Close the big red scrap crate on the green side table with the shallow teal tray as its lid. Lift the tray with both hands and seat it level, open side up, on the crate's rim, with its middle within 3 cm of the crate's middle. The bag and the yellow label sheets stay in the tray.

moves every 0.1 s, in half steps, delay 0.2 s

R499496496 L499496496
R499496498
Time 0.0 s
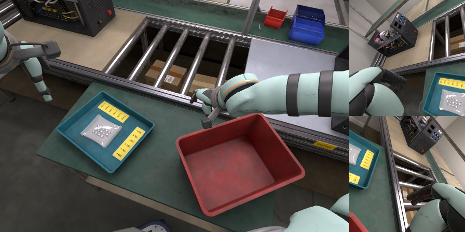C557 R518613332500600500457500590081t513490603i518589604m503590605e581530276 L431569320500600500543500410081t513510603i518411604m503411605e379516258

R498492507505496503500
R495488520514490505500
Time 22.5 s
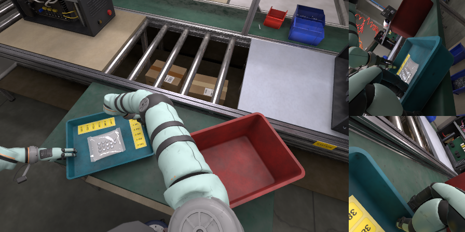C557 R466684363504599486595500530000t512534604i517543605m503544605e487597321 L391684324525593528408531477024t513479605i518443605m503443605e360598258

Lt500496500i500505500m500505500
Lt500495500i500505500m500505500
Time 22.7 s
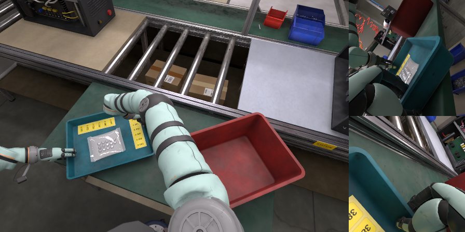C557 R466684363504599486595500530000t512534604i517543605m503544605e487597321 L391684324525593528408531477018t513477605i518446605m503446605e360598258

Lt500495500i500505500m500505500
Lt500495500i500506500m500505500
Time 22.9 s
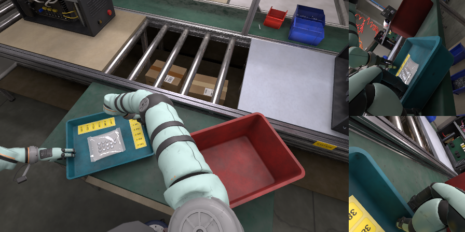C557 R466684363504599486595500530000t512534604i517543605m503544605e487597321 L391684324525593528408531477013t513475605i518449605m503449605e360598258

Lt500495500i500506500m500505500
Lt500495500i500506500m500505500
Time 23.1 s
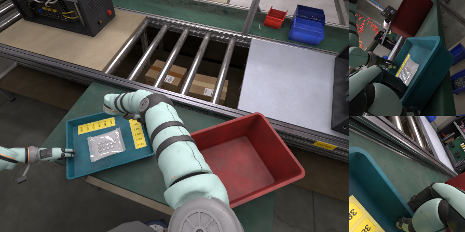C557 R466684363504599486595500530000t512534604i517543605m503544605e487597321 L391684324525593528408531477007t513472605i518452606m503452605e360598258

Lt500495500i500501500m500501500
Lt500498500i500503499m500502499
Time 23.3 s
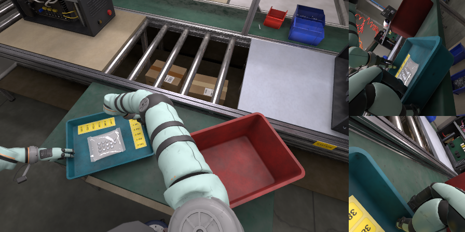C557 R466684363504599486595500530000t512534604i517543605m503544605e487597321 L391684324525593528408532477001t513468605i518455606m503455606e360598259

Lt501487495i499511496m500505497
Lt503475488i498519491m501509495
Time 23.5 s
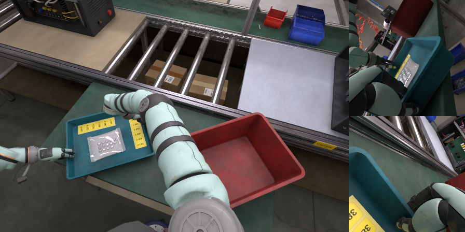C557 R466684363504599486595500530000t512534604i517543605m503544605e487597321 L391684324525593528408531477000t513467605i518456606m503456605e360598259

Lt504468481i497524487m501511494
R501490498 L499490496
R501478498 L501478496
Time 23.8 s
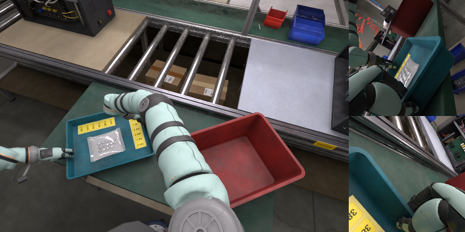C557 R466684363504599486595500530000t512534604i517543605m503544605e487597321 L391684324525593528408531477000t513466604i518457606m504456605e360598259

R503464497 L501464498t504471483
R503452495 L501452496
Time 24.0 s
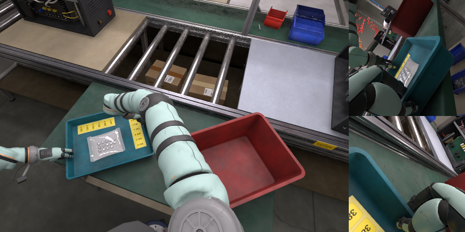C557 R466682363504599486595500530000t512534604i517543605m503544605e488595322 L391682324525593528408531477000t513466604i518457606m504456605e359596258

R503448497 L501448496
R503454497 L499454498
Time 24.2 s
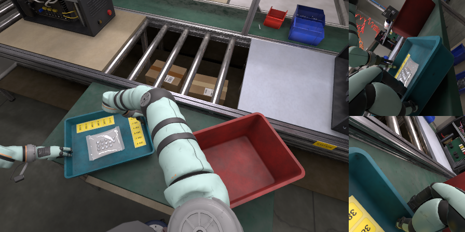C557 R466677363504599486595500530000t512534604i517543605m503544605e489591323 L391676324525593528408531477000t513466604i518457606m504456605e357592258

R501470498 L499468498
R502484499
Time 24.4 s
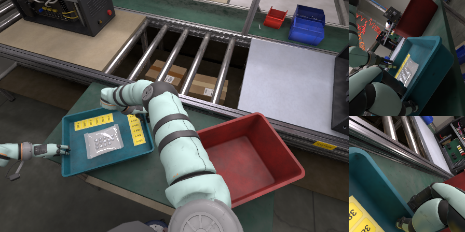C557 R466673363504599486595500530000t512534604i517543605m503544605e490587324 L391673324525593528408531477000t513466604i518457606m504456605e355587257

hold
hold
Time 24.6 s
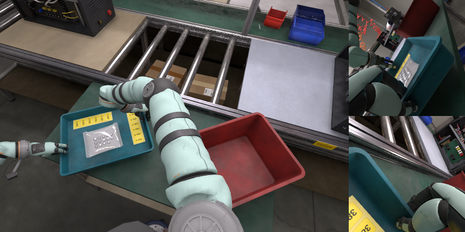C557 R466672363504599486595500530000t512534604i517543605m503544605e491586324 L391672324525593528408531477000t513466604i518457606m504456605e355586257

hold
hold
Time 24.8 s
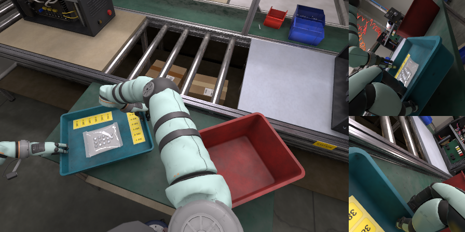C557 R466672363504599486595500530000t512534604i517543605m503544605e491586324 L391672324525593528408531477000t513466604i518457606m504456605e355586257

R505474497 L503474495
R509452496 L507450494
R515428494 L513426493
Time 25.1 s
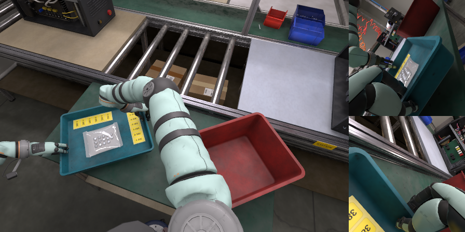C557 R466671363504599485595500530000t512534604i517543605m503544605e491584324 L391671324525593528408531477000t513466604i518457606m504456605e355585257

R523410492 L521410493e497428495
R536400489e549430504 L532402490e502420493
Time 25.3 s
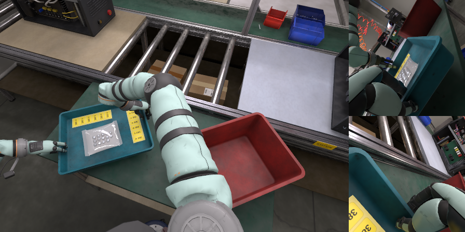C557 R467665363504599486595500530000t512534604i517543605m503544605e494578325 L392665324525593528408531477000t513466604i518457606m504456605e353578256

R548400487 L544400487e506420490
R561408486 L558406485e510428491
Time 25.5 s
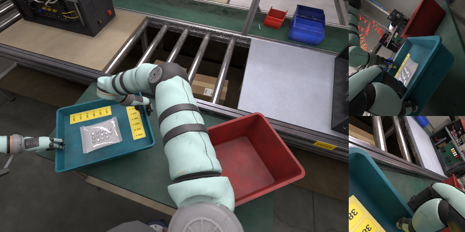C557 R469655362504599486595500531000t512534604i517543605m503544605e500569326 L395655323525593528408531477000t513466604i518457606m504456605e353569255

R570418482 L568416482
R581428479 L579428479
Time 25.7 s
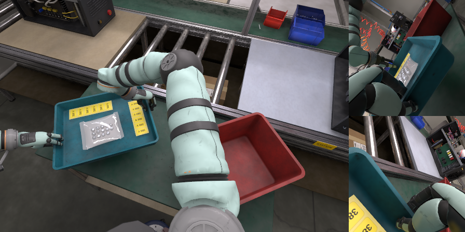C557 R475645360504599486595501531000t512534604i517543605m503544605e508561325 L400644322524593528408531477000t513466604i518457606m504456605e354560253

R589438477 L587438477
R597452475 L593452476
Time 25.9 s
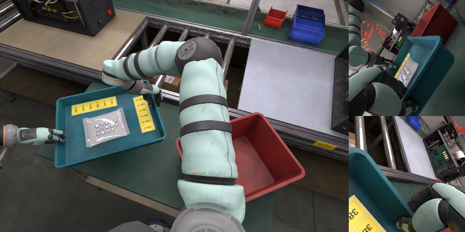C557 R483636359504599486595501531000t512534604i517543605m503544605e517554323 L408636320524593528408531477000t513466604i518457606m504456605e356554253

R601464474499502498500 L599462474
R603474473 L603474473
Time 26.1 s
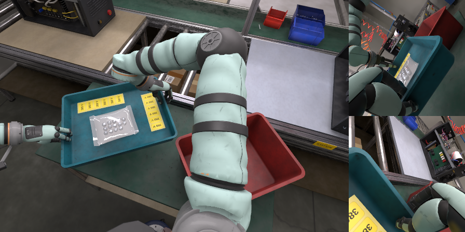C557 R493631356504599486595501531000t512534604i517543605m503544605e527550319 L418630318524593528408531477000t513466604i518457606m504456605e358550253

R605482473 L601482474
R605490473e594510455 L602490472501502498500
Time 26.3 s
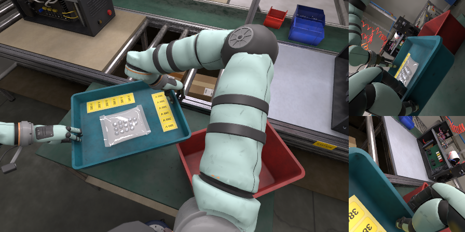C557 R504628353504599487595501530000t512534604i517543605m503544605e537548315 L429627315524593528408531477000t513466604i518457606m504456605e361549255

R604496471e597524450 L602496470
R604502471e587528446 L602502470
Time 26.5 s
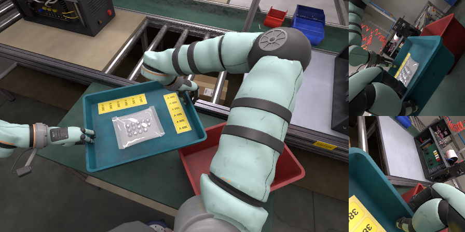C557 R516626351504599486595501530000t512534604i517543605m503544605e548548310 L440626313524593528408531477000t513466604i518457606m504456605e364551258

R602506472e580532442 L602506470
R602510470500502500500e574536435 L600508470
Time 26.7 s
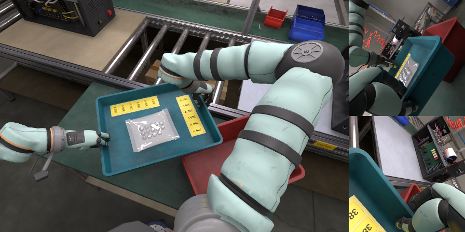C557 R527627348504599486595501530000t512534604i517543604m503543605e559551303 L452626310525593528408531478000t513466604i518457606m504456605e368555262

R602512470 L600510470
R600514470 L600516470
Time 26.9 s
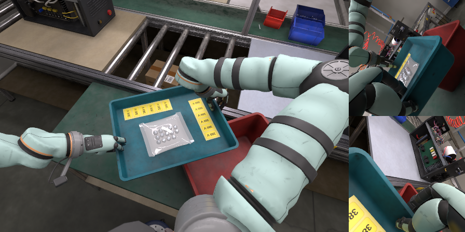C557 R539628345503599486595501530000t512534604i517543604m503544605e568556295 L463628307525593528408531478000t513466604i518457606m504456605e373560267

R600516470e544522431 L600516470502502499500
R600518470e533506436 L599518468
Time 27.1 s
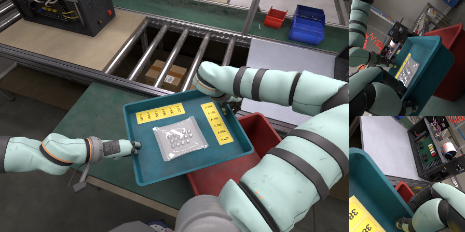C557 R550630342503599486596501529000t512534604i517543604m503544605e574559287 L474629304525593528408531478000t513466604i518457606m504456605e380566271

R599518468e527504437 L599520466
R593516470e520500443 L595518467
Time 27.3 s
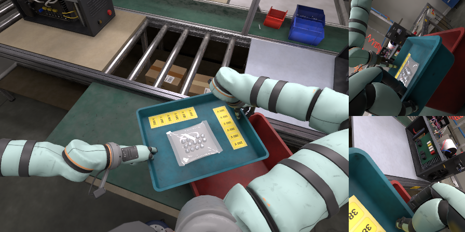C557 R561633339503599486596501529000t512534604i517543604m503544605e578560279 L486632301525593528407531479000t513466604i518457606m504456605e388571274

R588516471 L587516467
R574514473 L573514471
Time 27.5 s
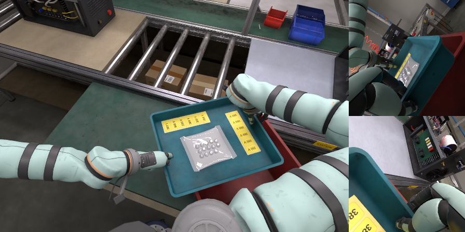C557 R572635335503599486596501529000t512534604i517543605m503544605e581560272 L497635298525593528407531479000t513466604i518457606m504456605e397576276

R560508476e504494474 L561510474
R545504482 L544506478
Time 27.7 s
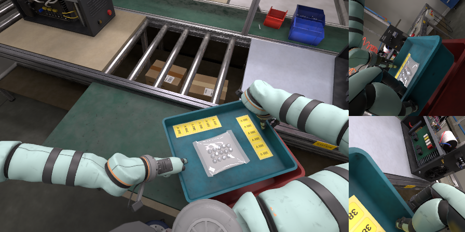C557 R582638332503599486596501529000t512534604i517543604m503543605e582560267 L506637295525593528407531479000t513466604i518456606m504456605e405579277

R530500488 L531502484
R514498492 L516500490
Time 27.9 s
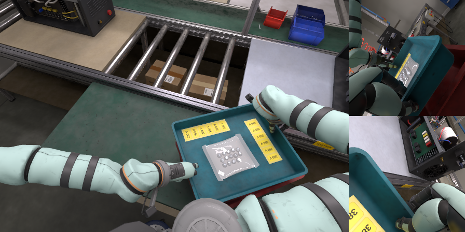C557 R588639330503599486596501529000t512534604i517543604m503543605e582559265 L512638293525593528407531479000t513466604i518457606m504456605e410582276

hold
hold
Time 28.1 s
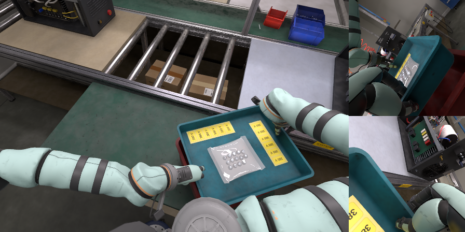C557 R591639329503599486596501529000t512534604i517543604m503543605e582559264 L515639292525593528407531479000t513466604i518457606m504456605e412583276

hold
hold
